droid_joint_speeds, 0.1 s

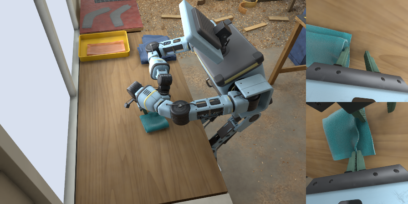R joints 97 28 -83 120 -120 76 -90, 424 -5 35, 20 35 -92, 4 -94 -35, 2. L joints 110 -3 -92 58 -84 89 65, 515 -57 23, -24 -2 -97, 6 -100 1, 43. Torso joints 382. Base. Camera 741 886 1198, -19 -63 -75, -96 29 0

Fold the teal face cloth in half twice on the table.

[-0.03, 0.09, 0.06, 0.03, 0.08, -0.10, -0.05, 0.99, 0.00, 0.00, 0.00, 0.00, 0.00, 0.00, 0.00, 0.60, 0.000, 0.000, 0.000, 0.00]
